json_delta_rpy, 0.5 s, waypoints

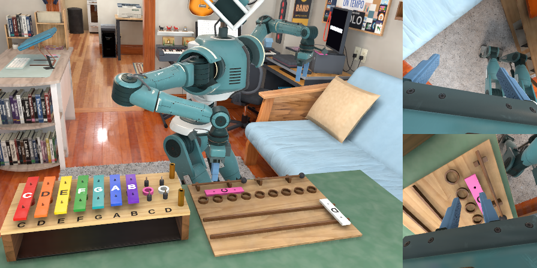R 238 -389 97, -1 0 -100, -52 85 0, 36. L 282 387 294, 0 0 -100, 0 -100 0, 110. Base. Camera 691 -1311 704, -44 80 -41, 86 51 6

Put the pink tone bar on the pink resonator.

{"right": {"position": {"x": 18.0, "y": 34.4, "z": -46.1}, "rotation": {"roll": 0.1, "pitch": -0.2, "yaw": 12.8}}, "left": {"position": {"x": 0.1, "y": 0.0, "z": -0.1}}, "base": {"forward": -0.2, "left": -0.2, "turn_left": 0.0}}
